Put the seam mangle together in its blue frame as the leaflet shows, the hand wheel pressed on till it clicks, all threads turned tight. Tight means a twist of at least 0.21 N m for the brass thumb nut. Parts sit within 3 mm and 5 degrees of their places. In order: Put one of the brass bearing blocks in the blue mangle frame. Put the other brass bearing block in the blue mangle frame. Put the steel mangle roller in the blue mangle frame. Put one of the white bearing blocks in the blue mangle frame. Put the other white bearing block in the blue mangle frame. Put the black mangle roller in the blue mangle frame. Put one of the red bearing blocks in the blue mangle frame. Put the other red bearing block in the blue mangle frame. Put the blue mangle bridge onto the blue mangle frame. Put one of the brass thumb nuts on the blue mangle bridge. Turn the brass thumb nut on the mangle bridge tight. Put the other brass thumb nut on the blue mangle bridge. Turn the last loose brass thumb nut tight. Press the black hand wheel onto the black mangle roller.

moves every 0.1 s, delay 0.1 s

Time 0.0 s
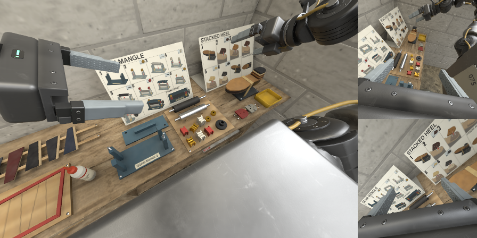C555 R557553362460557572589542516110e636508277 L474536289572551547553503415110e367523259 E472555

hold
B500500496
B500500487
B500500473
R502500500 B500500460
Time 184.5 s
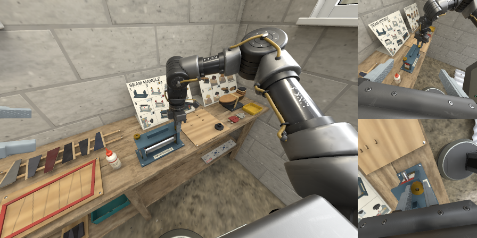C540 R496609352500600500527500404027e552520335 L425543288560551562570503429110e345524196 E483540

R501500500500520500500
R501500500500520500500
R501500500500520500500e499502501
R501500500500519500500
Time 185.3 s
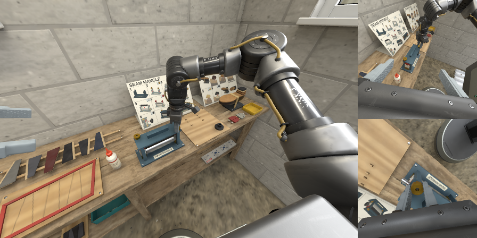C540 R496609352500600500483500401027e552521335 L425543288560551562570503429110e345524195 E483540

hold
hold
hold
R501500500500505500500e499495498
R501500500500509500500e498492497
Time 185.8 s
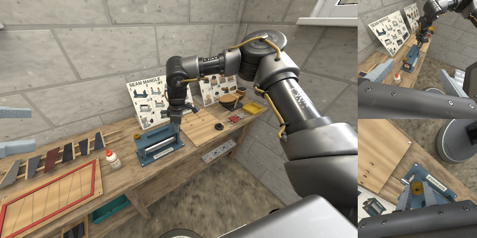C540 R495609352500600500488500401027e552522335 L425543288560551562570503429110e345524195 E483540

R501500500500509500500
hold
hold
hold
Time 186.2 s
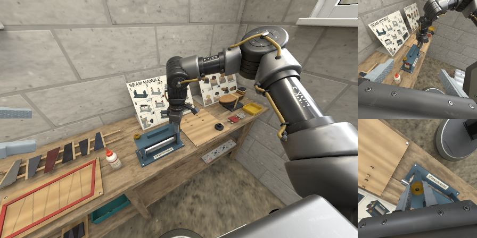C540 R496610352500600500480500402027e552520335 L425543288560551562570503429110e345524195 E483540

R500500500500501500540
R500500500500501500540
R500500500500501500540
R500500500500501500530
hold
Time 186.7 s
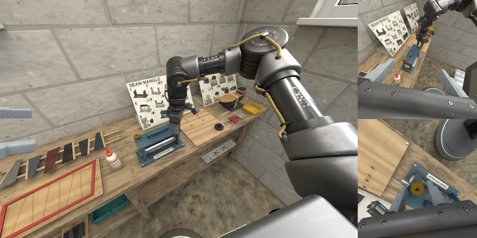C540 R495610352500600500480500402054e552520335 L425543288560551562570503429110e345524195 E483540

hold
R501492500
R501479500
R508475504505492501500
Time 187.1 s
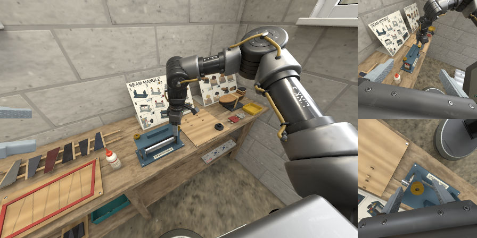C540 R496608352500600500479500402069e552519334 L425543288560551562570503429110e345524195 E483540

R521483511513478502500e528482492
R533497518520467502500e544488493
R538506522523463503500e554497495
R538511522523462503500
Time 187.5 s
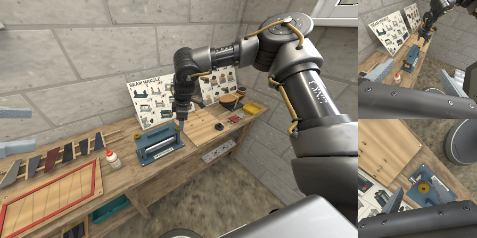C540 R504602357495598517509518402069e567514332 L425543288560551562570503429110e346524196 E483540

R536512520523462502500
R533512518523465501500
R531511516522468500500
R529509515521472499500
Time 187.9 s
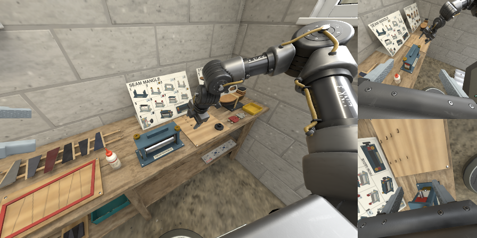C540 R517607365478589540551545427069e591522329 L425543288560551562570503429110e345524195 E483540

R528508515521474498500e554529484
R526508514520477497500e552533482
R524507512519479496500e549540481
R523506512519481495500
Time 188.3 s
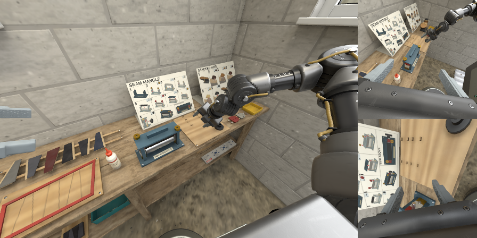C540 R528610370465577553572558462069e611534323 L425543288560551562570503429110e345524195 E483540

R522507511519483495500
R521506511519484495500
R520506510519485495500
R521505510519486494500
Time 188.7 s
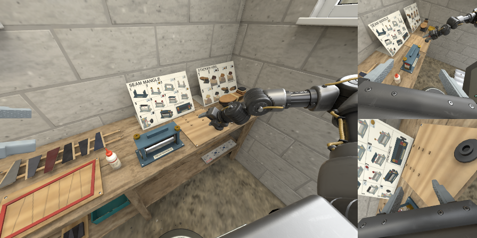C540 R536613374457566562581558494069e625547314 L425543288560551562570503429110e345524195 E483540

R521506510520486494500
R521505510521487494500
R522505511523487493500
R524506511525486492500
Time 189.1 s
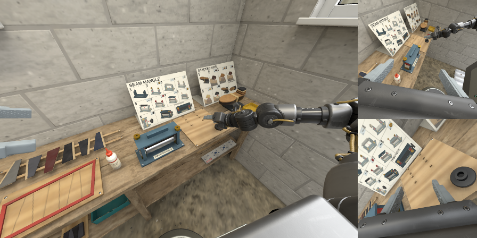C540 R543615378451554568584551520069e632554306 L425543288560551562570503429110e345524195 E483540

R526506512527485491500
R530508513531484490500
R533509514535482489500
R530514512532483490500
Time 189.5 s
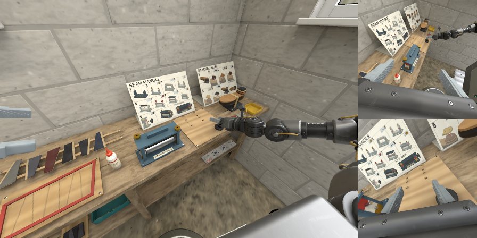C540 R555618383441532574581524554069e638563298 L425543288560551562570503429110e345524196 E483540

R521519508523488493500e494522505
R509519504512493496500
R502511501
R500503500502499500500
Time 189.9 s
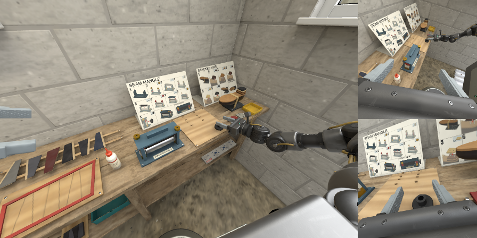C540 R562624386433518572573500568069e636568300 L425543288560551562570503429110e345524195 E483540

hold
hold
R499508501
R498516501
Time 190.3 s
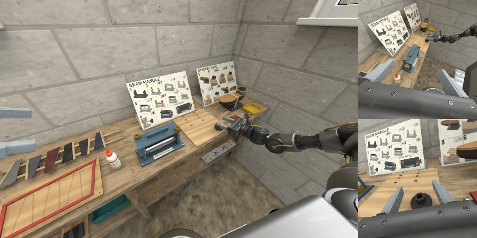C540 R562625386432517572573500569069e636569300 L425543288560551562570503429110e345524195 E483540

R498523500
R499524500499501500500
R500520500
R500514500
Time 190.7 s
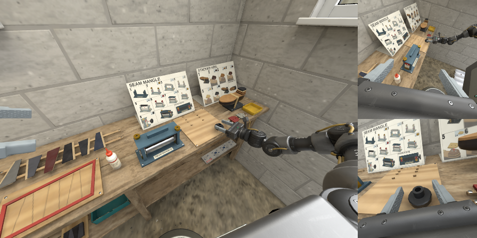C540 R561632386432518572573500569069e633573303 L425543288560551562570503429110e345524195 E483540

R500508500
hold
hold
hold
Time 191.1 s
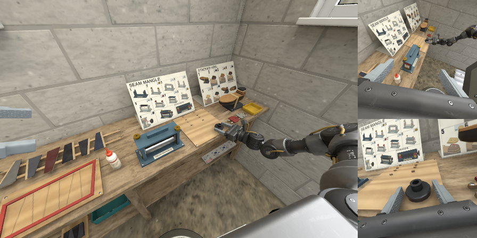C540 R561636386433518572573500568069e631575304 L425543288560551562570503429110e345524195 E483540

R500500499500500500460
R501500500500500500460
R501500500500500500460
hold
R500500500501500500460
R500500500501500500490
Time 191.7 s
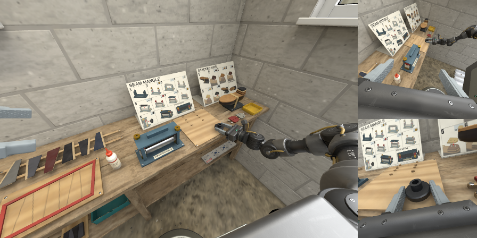C540 R562636386433517572573500568056e631576304 L425543288560551562570503429110e345524195 E483540

R498496501500500500490
R497490504500500500490
R491483514500500499500
R483478526500499498500
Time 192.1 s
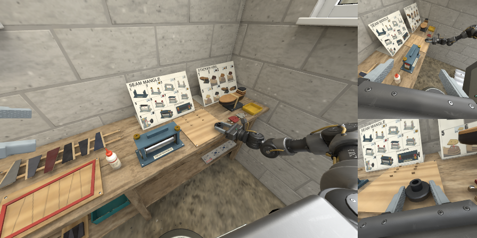C540 R560633388433518572573500568056e631574304 L425543288560551562570503429110e345524195 E483540

R477478529501496491500
R477484520501491481500
R481489508502488473500e496468511
R485493500502486470500e497468508
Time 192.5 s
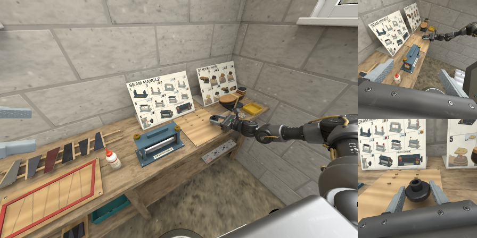C540 R552626396431531566564484575056e629566309 L425543288560551562570503429110e345524195 E483540

R488495496503486469500e497474506
R489497494502486469500
R490498493502486469500
R491498493502486469500
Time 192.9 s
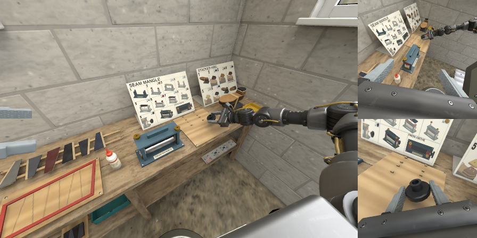C540 R547625395438555555538460583056e626557313 L425543288560551562570503429110e345524195 E483540

R491498493502486469500
R490497492503487469500e476477520
R487497490502487469500e470477523
R483497488502487469500e465474524
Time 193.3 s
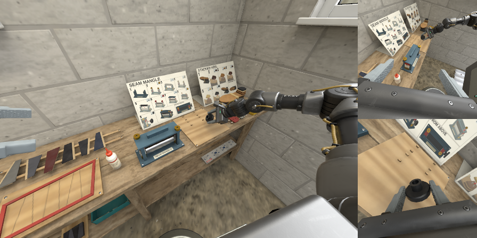C540 R544624392453574548508449585056e621549318 L425543288560551562570503429110e345524195 E483540

R476496484502486469500e453467528
R469497479502486470500
R461496475502488472500
R455496471502490477500
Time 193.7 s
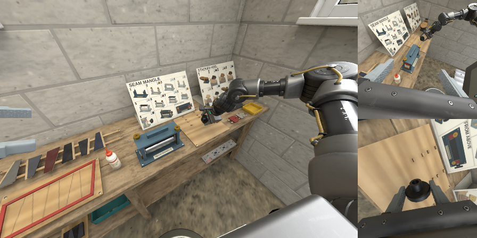C540 R535623385477587544471451582056e605539328 L425543288560551562570503429110e345524195 E483540

R452497469502493483500
R450499468501495488500
R456500472500497493500e441487509
R465500478
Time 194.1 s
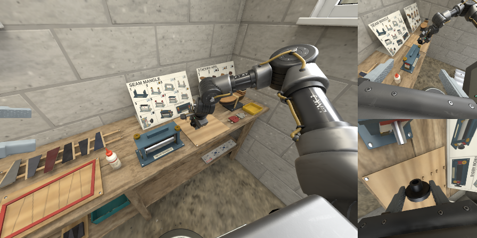C540 R515622373492589545453457577056e573529337 L425543288560551562570503429110e345524195 E483540

R479500486500500499500
R490500493
hold
hold
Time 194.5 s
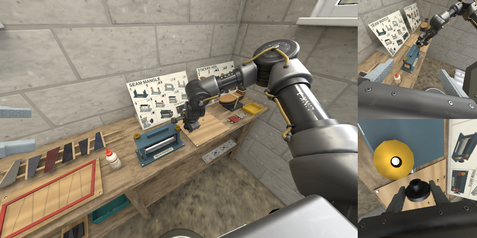C540 R509622369493589545453458577056e566527337 L425543288560551562570503429110e345524195 E483540

hold
R494499496
R488499492
R487499491
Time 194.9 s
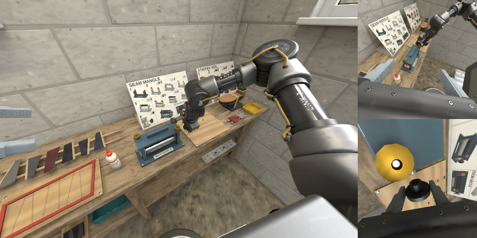C540 R508622369493589545453458577056e565527337 L425543288560551562570503429110e345524195 E483540

R491499494500500501500
R494500496
R495500497
R494500496
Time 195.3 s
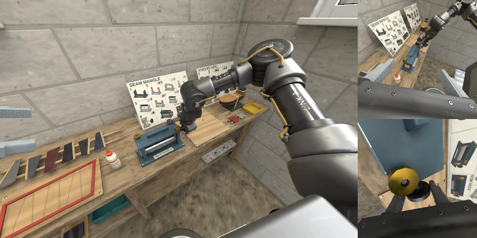C540 R504622366492589545453457577056e561527338 L425543288560551562570503429110e345524195 E483540

R493499496
R492499495
R493500495
R496500497
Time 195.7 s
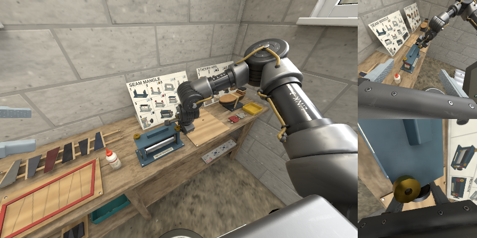C540 R502621365492589545453457577056e559527338 L425543288560551562570503429110e345524195 E483540

hold
R500499500
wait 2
R498500498
R495500497
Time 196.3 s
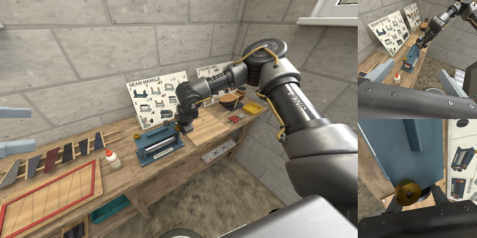C540 R501621364492589545453457577056e558527337 L425543288560551562570503429110e345524195 E483540

R493500495
R492499495
R491499494
R489499493499499501500
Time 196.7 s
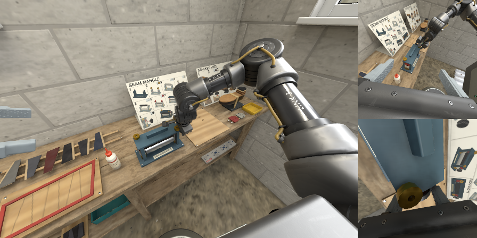C540 R500621363494589545453457577056e555527337 L425543288560551562570503429110e345524195 E483540

hold
R489499493 L497500498
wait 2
R494499496
R499499499
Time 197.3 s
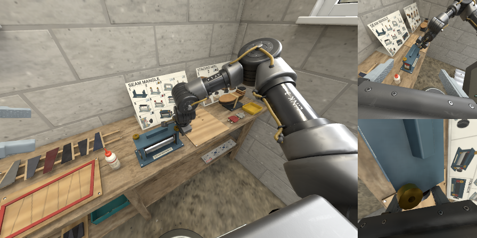C540 R499622363494589545453457577056e554527337 L424543288560551562570503429110e344524195 E483540

R504499502
R508499504 L499500499
R509499504
R507499503
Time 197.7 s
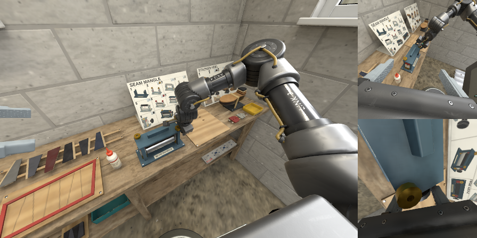C540 R502622365493589545453458577056e559527338 L425543288560551562570503429110e346524196 E483540

hold
L501500500
hold
R504499501
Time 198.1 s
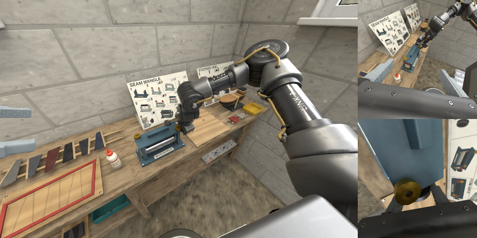C540 R502622365492589544453458577056e560528338 L425543288560551562570503429110e346524196 E483540

R502499500
R500499499
R498499498
R497499498 L500500499
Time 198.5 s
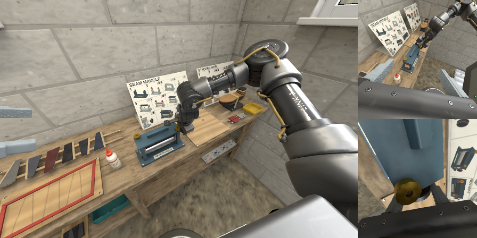C540 R502622364492589544453458577056e559527338 L425543288560551562570503429110e346524195 E483540

R497499498
hold
R498499499
hold
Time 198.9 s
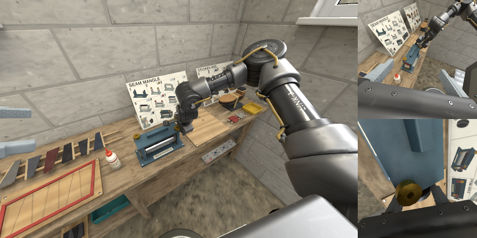C540 R501622364492589544453458577056e558527338 L425543288560551562570503429110e345524195 E483540

R499500499500500500516
R500500499
hold
hold
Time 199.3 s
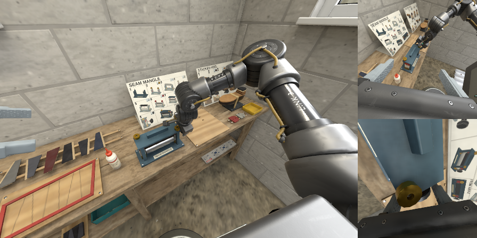C540 R500622364492589544453458577072e558527338 L425543288560551562570503429110e345524195 E483540

R501498500
R505492499
R509483496e508484494
R516472493
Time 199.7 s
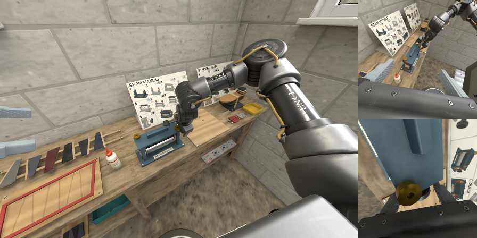C540 R501621364492589544453458577072e558527337 L425543288560551562570503429110e345524195 E483540

R521464492
R529462492
R534463493 L501499500
R537466494
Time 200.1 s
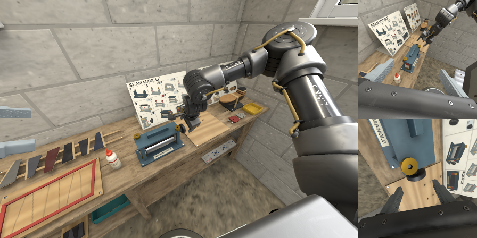C540 R509608361492589544453457577072e567517333 L425543288560551562570503429110e345524195 E483540

R536468494
R530475495500500499500
R521482497
R511491499
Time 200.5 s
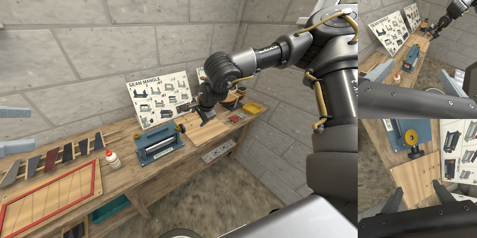C540 R523595358492589545452457577072e585510326 L425543288560551562570503429110e345524196 E483540

hold
hold
hold
hold
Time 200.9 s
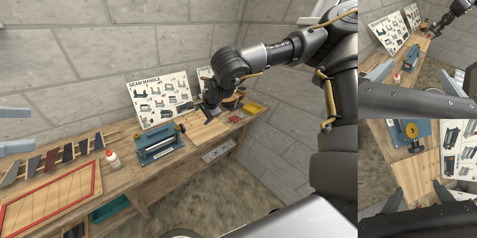C540 R525594358492589544452458577072e586510325 L425543288560551562570503429110e345524195 E483540

hold
hold
hold
hold
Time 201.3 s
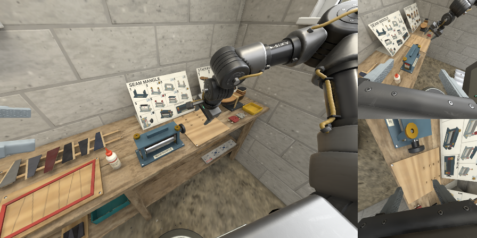C540 R525594358492589544452458577072e586510325 L425543288560551562570503429110e345524195 E483540

hold
hold
hold
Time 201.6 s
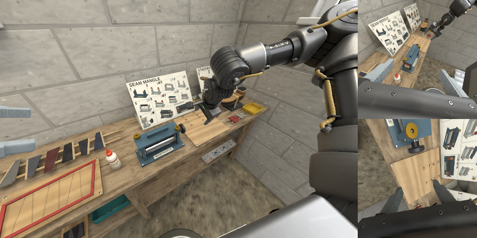C540 R525594358492589544452458577072e586510325 L425543288560551562570503429110e345524195 E483540

hold
hold
hold
hold
hold
hold
hold
hold
L500500500
done
